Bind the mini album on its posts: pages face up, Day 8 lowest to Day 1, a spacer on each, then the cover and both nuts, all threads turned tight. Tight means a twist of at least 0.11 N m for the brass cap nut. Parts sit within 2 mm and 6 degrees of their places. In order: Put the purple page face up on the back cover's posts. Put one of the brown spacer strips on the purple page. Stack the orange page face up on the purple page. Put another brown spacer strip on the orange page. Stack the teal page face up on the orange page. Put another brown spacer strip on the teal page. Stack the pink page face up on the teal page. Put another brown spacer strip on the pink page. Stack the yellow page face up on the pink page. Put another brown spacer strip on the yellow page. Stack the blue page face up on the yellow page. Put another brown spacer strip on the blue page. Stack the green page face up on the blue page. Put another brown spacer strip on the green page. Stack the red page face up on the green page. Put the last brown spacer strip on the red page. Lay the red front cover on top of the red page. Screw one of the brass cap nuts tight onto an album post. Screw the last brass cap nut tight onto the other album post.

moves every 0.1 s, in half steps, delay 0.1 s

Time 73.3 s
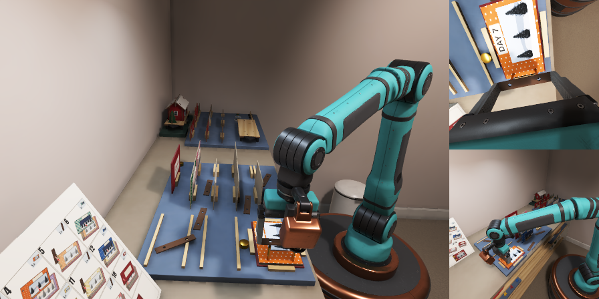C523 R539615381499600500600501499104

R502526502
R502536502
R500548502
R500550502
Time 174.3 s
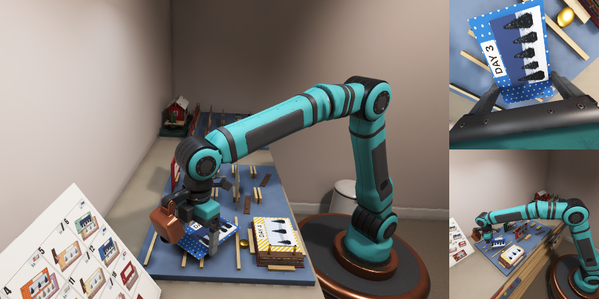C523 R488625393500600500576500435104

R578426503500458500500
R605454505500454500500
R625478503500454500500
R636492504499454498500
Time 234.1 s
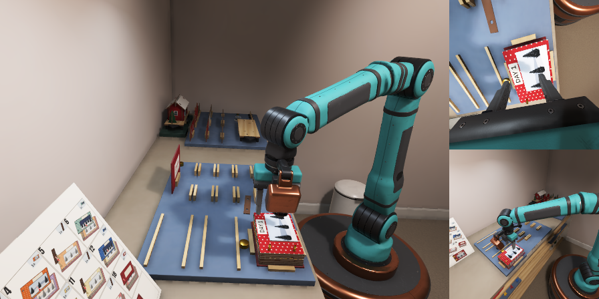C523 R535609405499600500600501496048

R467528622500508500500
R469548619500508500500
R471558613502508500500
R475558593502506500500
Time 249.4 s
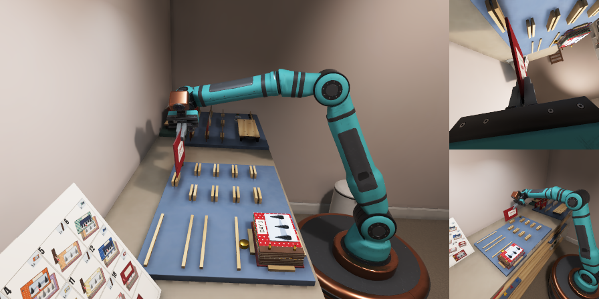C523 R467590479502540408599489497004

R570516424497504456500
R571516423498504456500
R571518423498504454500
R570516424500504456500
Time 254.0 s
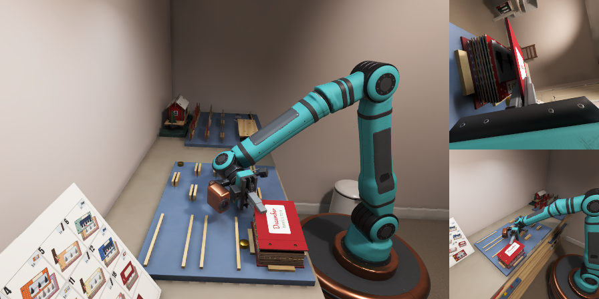C523 R531614406539514409500401485004

R502504502
R502500502
hold
hold
hold
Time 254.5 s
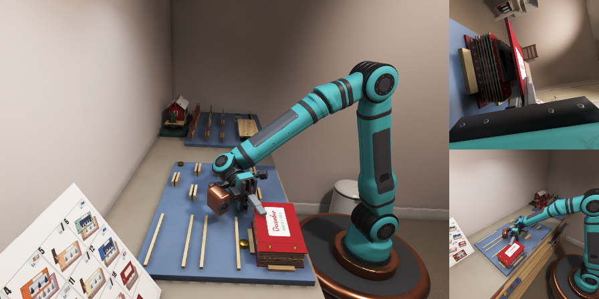C523 R531615406540514409500401484004

hold
R502496502500500500510
R502496502500500500508
hold
hold
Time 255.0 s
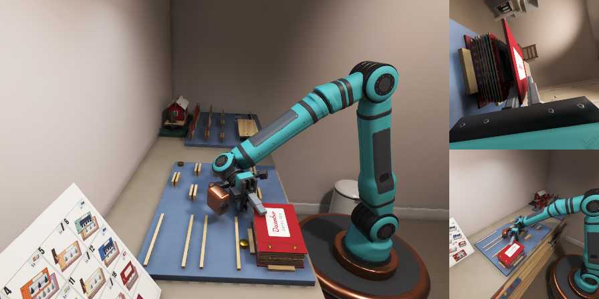C523 R531615406540515409500401484012

R500498506
R500498516502500500500
R498498532506500500500
R498496552512500500500
R496496566516500502500
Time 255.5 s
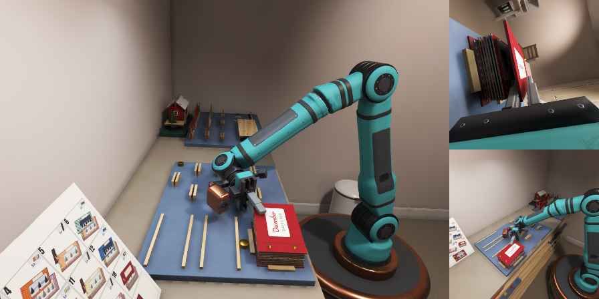C523 R531615408540516409500401483012

R497496574516500502500
R496498566514500502500
R497498550512500500500
R499498530
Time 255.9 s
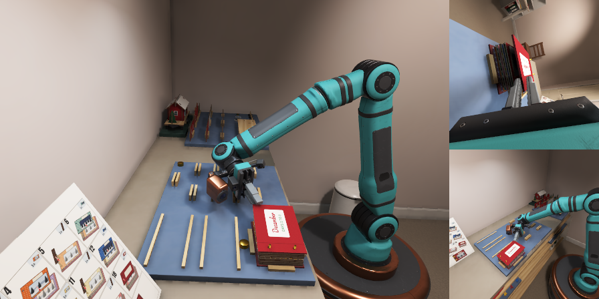C523 R530615420539524411501403474012

R502498514
R502498506
hold
hold
R492498514504500504500
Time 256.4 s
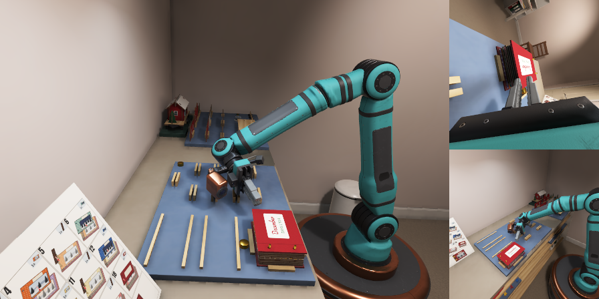C523 R530615423539527412501404471012

R482498528508498510526
R460500555517496517500
R443500578524496524500
R430502594530494529500
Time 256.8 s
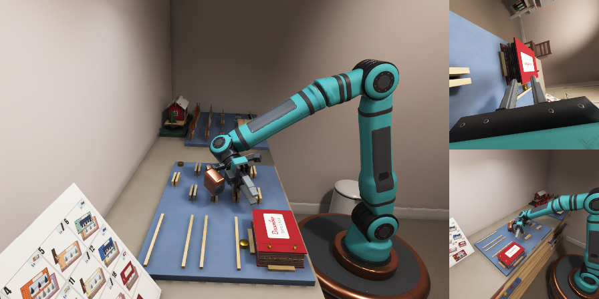C523 R527615428539533414505406467037

R426502601534492531500
R422502603536492531500
R421502606535490531500
R421502605536490532500
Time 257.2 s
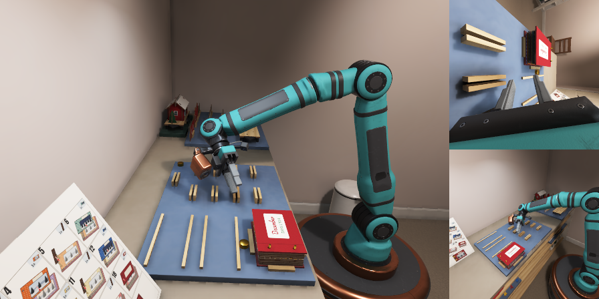C523 R514616444534555424523416450038

R422504606537488530500
R421504605536488529500
R420504606537488527500
R421502606537486528500
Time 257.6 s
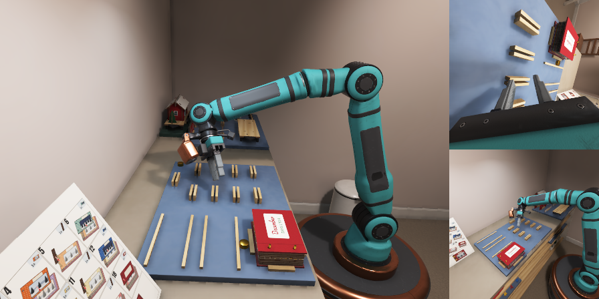C523 R499617463527575440540434436038

R422502604539486528500
R421502604538484526500
R422502604538484525500
R420504605540484523500
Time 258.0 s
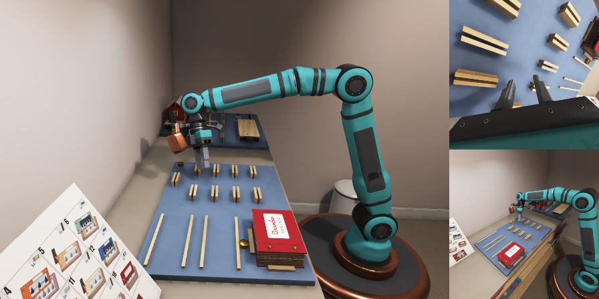C523 R485617481518590460555457428038

R422504604541484522500
R423504602541484523500
R426506598538484520500
R439510580531488517500
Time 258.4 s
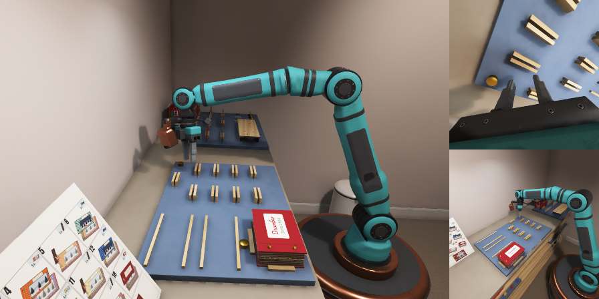C523 R471618499508598483566482427038

R457516558524490512500
R476514533
R492512514
hold
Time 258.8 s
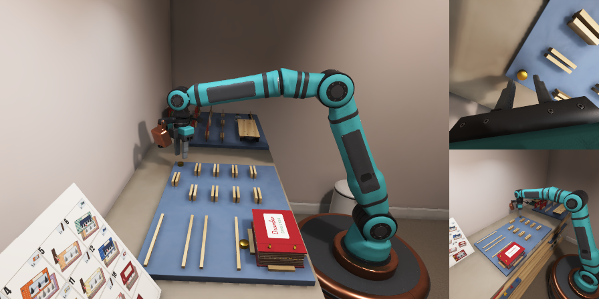C523 R462621511501600499571499430038

hold
hold
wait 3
R501498499
hold
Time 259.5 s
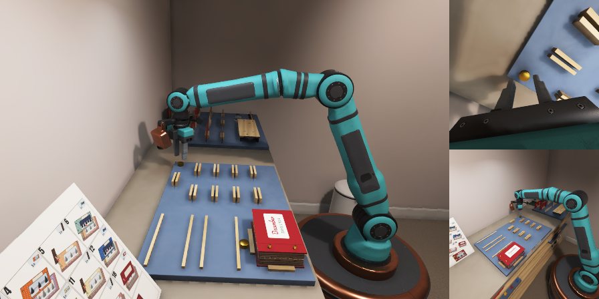C523 R462622511500600500571500430038

hold
hold
R503506500
R503518500
R501532499
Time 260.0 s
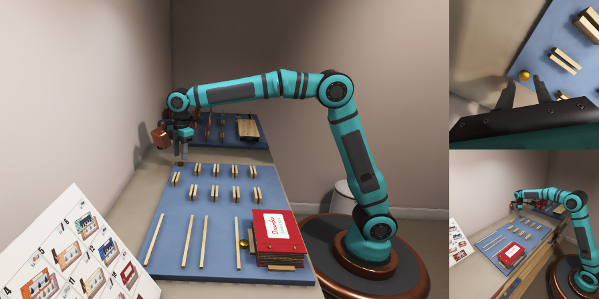C523 R462622511500600500571500430038

R500542500
R503536500
R503524500
R503508500
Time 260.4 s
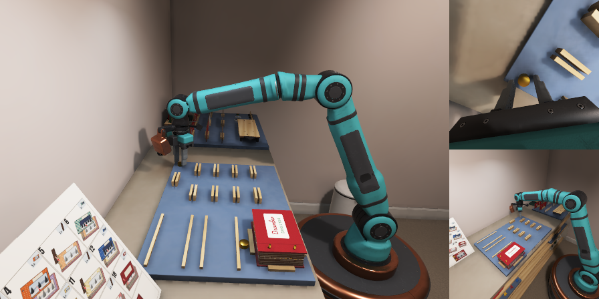C523 R462629511500600500571500430038

hold
hold
R501498501500500500481
hold
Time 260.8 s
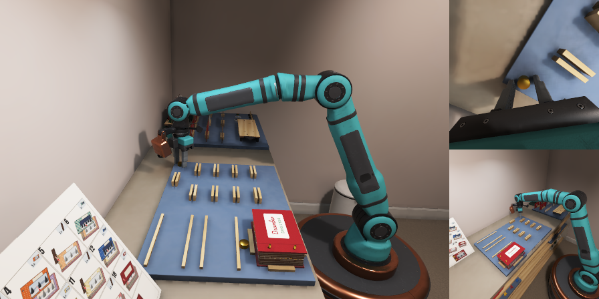C523 R462630511500600500571500430038

hold
hold
hold
R501498501500500500493
R501498501500500500504
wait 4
R503490500
R503478497
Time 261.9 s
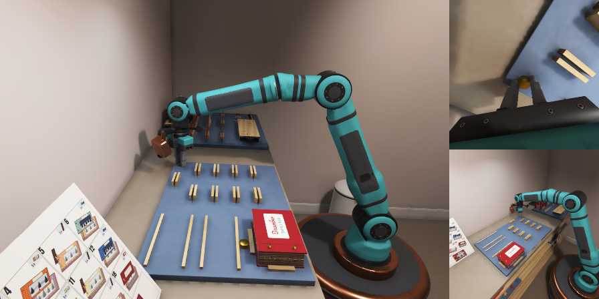C523 R462631511500600500571500430024

R507458490501496501500
R513444479501490501500
R526448455500478500500
R538462429500468500500
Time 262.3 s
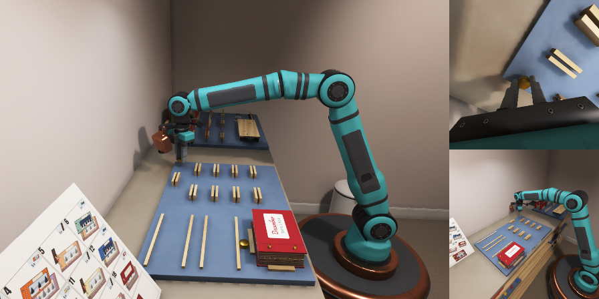C523 R463624509500600500574500433024

R549476410500460500500
R553484402500456500500
R555488399497454499500
R555490400497454499500
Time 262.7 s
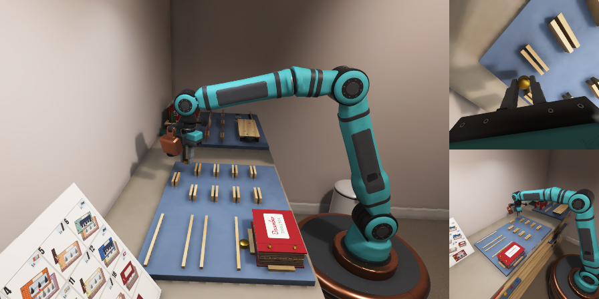C523 R471620493500600501588501453024

R555488399497454499500
R556490399500454500500
R556490400500454500500
R555490400500454500500
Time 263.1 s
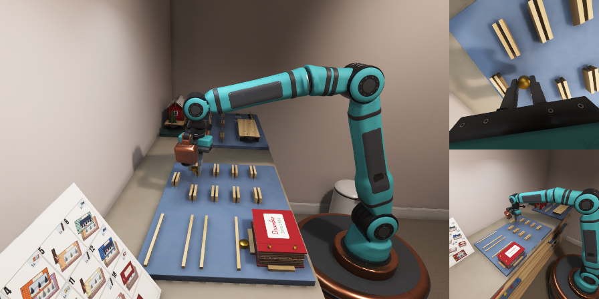C523 R481619475500600500598500479024

R554488401498454500500
R554488402498454500500
R555490402498454498500
R554488400498454498500
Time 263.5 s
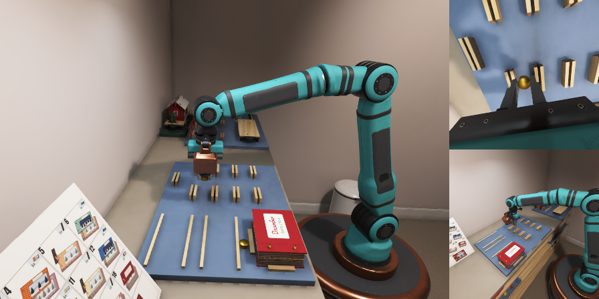C523 R490617457499600500600501508024

R554490399498454500500
R555490400500456500500
R557488401500454500500
R554488402498454499500
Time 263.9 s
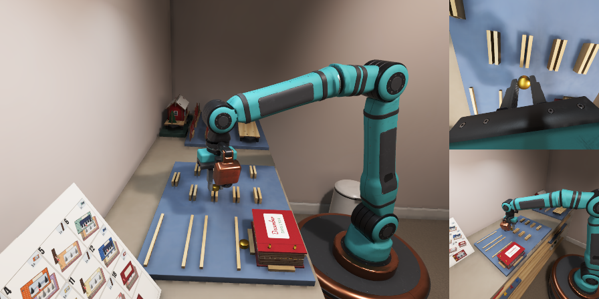C523 R500616439499600501594500535024

R554490401498454499500
R554490402498454499500
R555490400500454500500
R554488401498454499500
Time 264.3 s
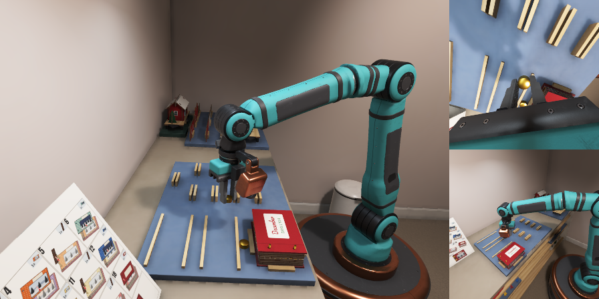C523 R509615422500600500580500560024

R555488400498454499500
R555488401499454499500
R556490402500454500500
R555490402500454500500
